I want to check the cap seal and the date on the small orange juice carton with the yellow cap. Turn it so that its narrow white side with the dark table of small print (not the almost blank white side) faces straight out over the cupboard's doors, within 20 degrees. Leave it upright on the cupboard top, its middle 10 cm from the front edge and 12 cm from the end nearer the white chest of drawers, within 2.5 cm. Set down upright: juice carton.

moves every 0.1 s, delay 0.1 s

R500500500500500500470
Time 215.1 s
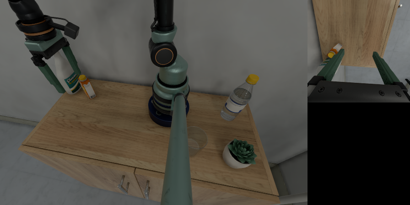C550 R433574334499600500482500402080

R499502503500502500500
R497504508500505500500
R495508518500510500500
R491513529500516500500
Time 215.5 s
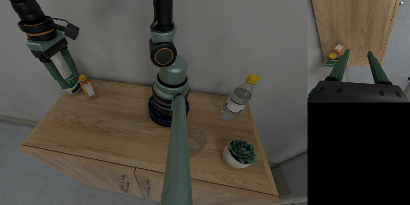C550 R432576337499600500477500403050

R488518539500522500500
R486521547500527500500
R486521547500527500500
R487519541500523501500
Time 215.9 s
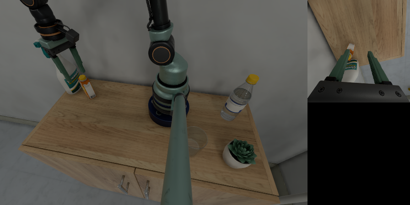C550 R425585357500600500441500419050

R490515530500517501500
R494509520500512500500
R497505510500506500500
hold
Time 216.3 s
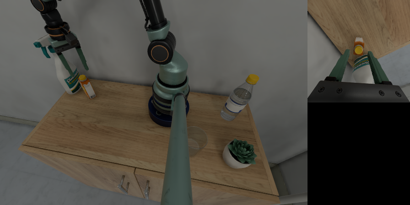C550 R422589367500600500427500432050

R499500500
hold
R500500500
R500503500
R500507499
R500517499
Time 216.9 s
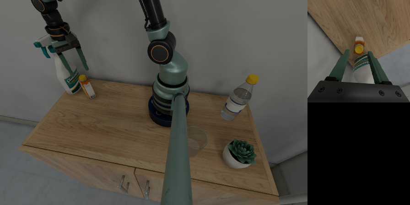C550 R422590367500600500427500432050

R500529499
R500536499
R500537500
R500530500
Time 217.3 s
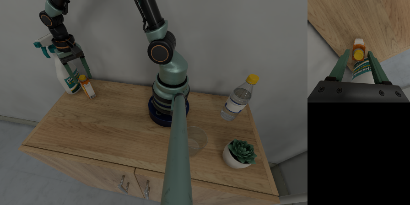C550 R422601367500600500427500432050

R500520500
R500510500
R500504500
hold
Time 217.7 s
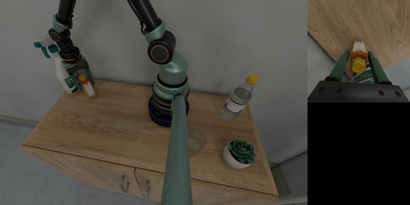C550 R422611367500600500427500432050

hold
R500499500500500500497
hold
R500500500500500500496
hold
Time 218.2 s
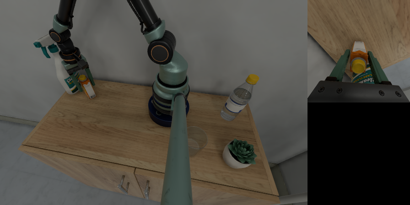C550 R422611367500600500427500432047

R500500500500500500497
hold
R500500500500500500497
hold
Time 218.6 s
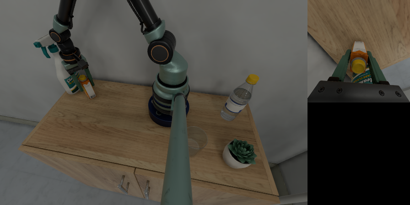C550 R422611367500600500427500432043

R500500500500500500497
hold
R500500500500500500497
hold
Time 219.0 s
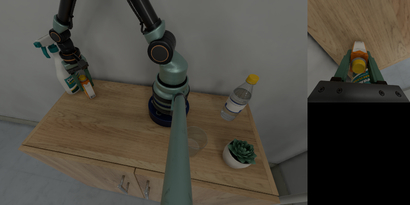C550 R422611367500600500427500432037

hold
R500497500500500500496
R500493500500500500509
R500486500
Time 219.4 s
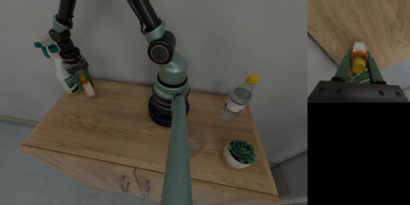C550 R422611367500600500427500432036

R500478500
R500478500
R500485500
R500492500
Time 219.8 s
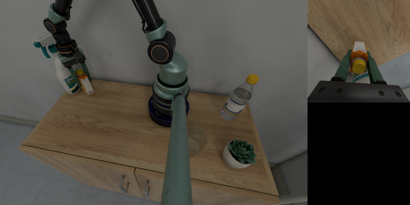C550 R422603367499600500427500432036

hold
R500499500
hold
hold
R499500498500497500500
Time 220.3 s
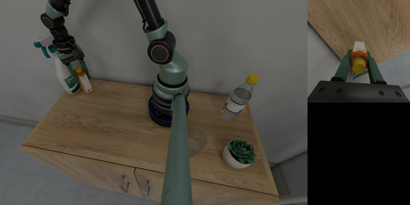C550 R422601367500600500427500432036

R498500495500492500500
R496501489500483500500
R493501481500473500500
R490500474500462500500
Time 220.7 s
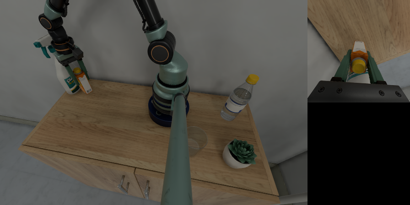C550 R421601363500600500441500419036

R489499469500453500500
R488500466500449501500
R488500464500448500500
R487500465500448500500
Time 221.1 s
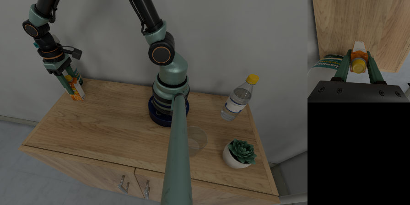C550 R416601349499600500509500400036

R487502465500448500500
R488505466500448500500
R488509467500449500500
R489514471500456500500
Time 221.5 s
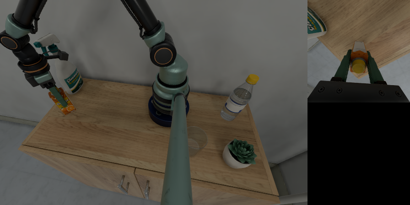C550 R411602333500600500577500436036

R492518476500465500500
R495517484500475500500
R497514491500486501500
R498510496500494501500
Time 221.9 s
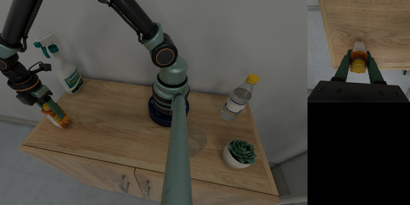C550 R407609324500600500598500479036

R499505499500498500500
R500502500
hold
hold
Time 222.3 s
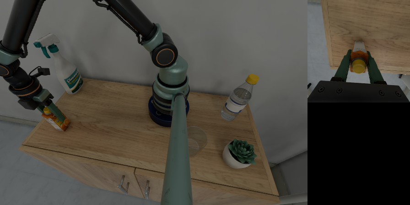C550 R407611323500600500598500483036

R500500500500500500500
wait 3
R500500500500500500540
R500500500500500500540
R500500500500500500540
R500500500500500500540
R500500500500500500511
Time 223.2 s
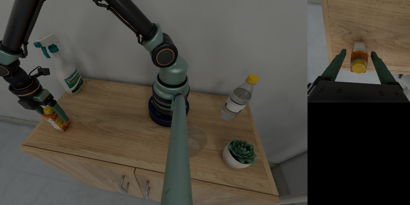C550 R407611323500600500598500483076

hold
R500499500
R500495500
R500490500500501500500
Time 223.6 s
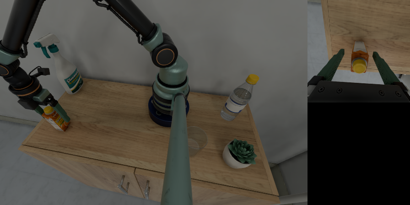C550 R407611323500600500598500483080

R500478500
R500465500
R500456500
R500451500
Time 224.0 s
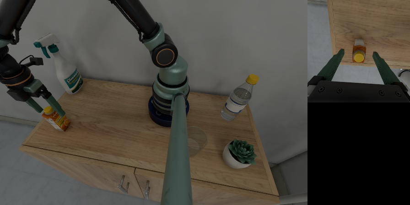C550 R407596323500600500598500482080

R500453500
R501460501
R500471500
R500482500
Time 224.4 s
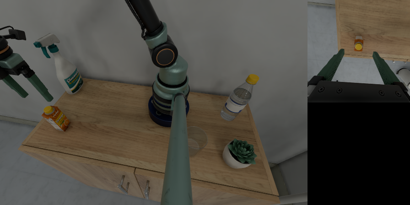C550 R407579323500600500598500482080

R500492500
R500498500
R500500500
hold
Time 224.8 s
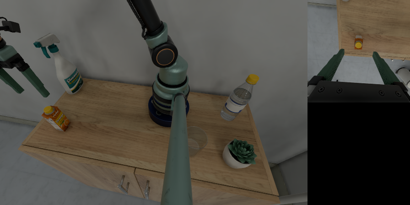C550 R407576323500600500598500482080

hold
hold
hold
hold
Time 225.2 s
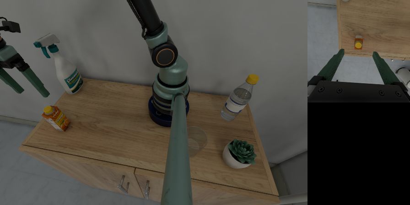C550 R407577323500600500598500482080

hold
hold
hold
hold
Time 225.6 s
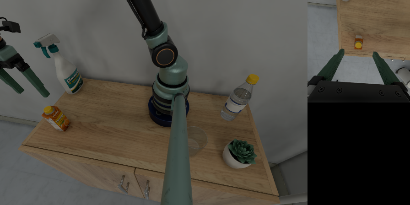C550 R407577323500600500598500482080

done
